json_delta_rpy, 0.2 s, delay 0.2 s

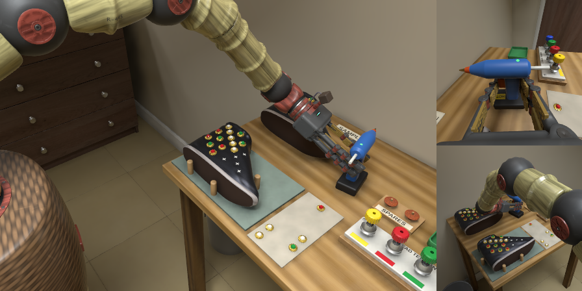R 868 -134 82, 37 -81 -45, -91 -42 0, 46. Camera 226 -577 694, 38 68 -63, 88 -48 0

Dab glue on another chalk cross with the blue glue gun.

{"arm": {"position": {"x": -3.2, "y": 1.1, "z": 18.5}, "rotation": {"roll": -0.5, "pitch": 1.5, "yaw": 0.6}, "grip": 0.32}}
